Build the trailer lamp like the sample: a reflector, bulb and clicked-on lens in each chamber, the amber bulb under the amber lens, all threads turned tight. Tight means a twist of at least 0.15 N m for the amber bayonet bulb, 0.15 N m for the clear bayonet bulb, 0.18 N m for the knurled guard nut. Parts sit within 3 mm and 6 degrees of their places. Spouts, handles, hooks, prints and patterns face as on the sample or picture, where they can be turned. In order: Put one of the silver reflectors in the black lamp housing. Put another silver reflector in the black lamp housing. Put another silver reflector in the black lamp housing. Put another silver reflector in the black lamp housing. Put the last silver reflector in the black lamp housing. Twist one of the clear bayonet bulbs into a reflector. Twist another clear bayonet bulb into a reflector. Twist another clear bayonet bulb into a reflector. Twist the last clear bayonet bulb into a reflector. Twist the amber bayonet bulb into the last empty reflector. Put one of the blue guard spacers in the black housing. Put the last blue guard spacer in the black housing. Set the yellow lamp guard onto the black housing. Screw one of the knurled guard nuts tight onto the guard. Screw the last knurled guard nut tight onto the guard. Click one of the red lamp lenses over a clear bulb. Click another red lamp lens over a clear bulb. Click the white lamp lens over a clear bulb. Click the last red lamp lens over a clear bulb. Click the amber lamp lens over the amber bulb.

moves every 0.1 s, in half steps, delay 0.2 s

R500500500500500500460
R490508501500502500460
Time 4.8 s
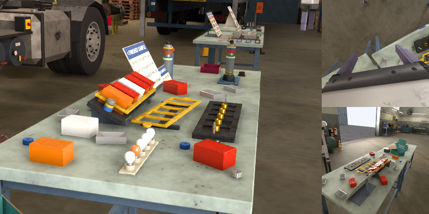C515 R651533711500600500446500416110e732509729

R472520499500504500460
R448534498500506500465
R426548499500508500500
R413558500500508500500
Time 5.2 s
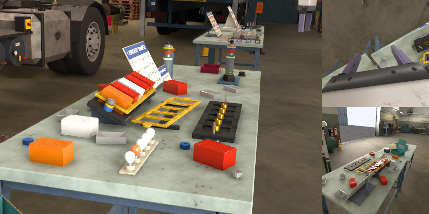C515 R649535711500600500445500417088e729509730

R409562499500508502500
R407562499500510502500e424500511
R407560499500510502500
R407560499500510502500
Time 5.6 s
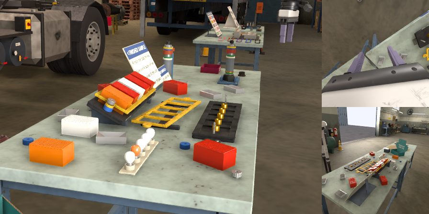C515 R631547711501600500440500420068e715509734

R407560499500510502500
R407560499500510502500
R407562499502510502500
R409562499502510502500
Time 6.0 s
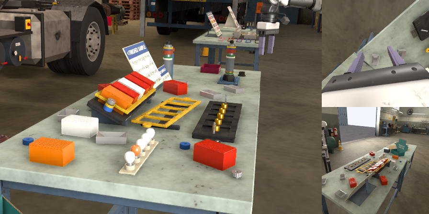C515 R611560711501600499434500425068e697511735

R407560499500510502500
R407560499500512502500
R407562499500510502500
R407562499500510502500
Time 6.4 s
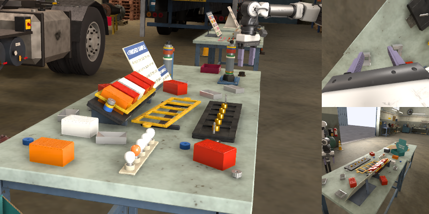C515 R589575711501600500428500431068e678517734

R407560499500510502500
R411558500500510502500
R418554498500510502500
R434544500
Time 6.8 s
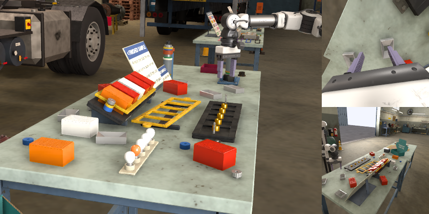C515 R569588711501600500423500437068e659525730

R454530501502504500500
R474516501
R490506501500502502500
hold
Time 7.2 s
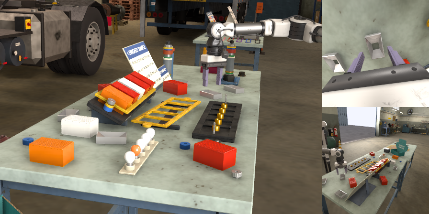C515 R557597711501600500420501440068e646532723

hold
R500502500
R502512500
R506526501500498500500
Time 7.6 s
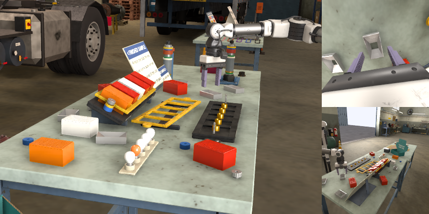C515 R556597711500600500420500441068e645533722

R506532501
R502534500
R500530500
R500524500
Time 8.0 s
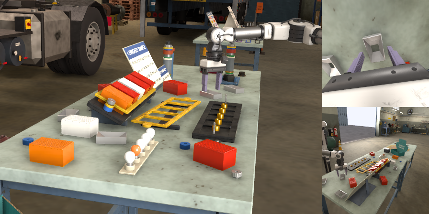C515 R557602711500600500420500440068e646535723

R500514500
hold
hold
R500500500500500500478
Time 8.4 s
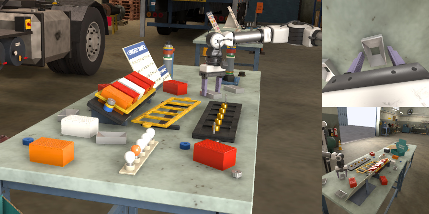C515 R557607711500600500420500440068e646538723

hold
hold
hold
hold
hold
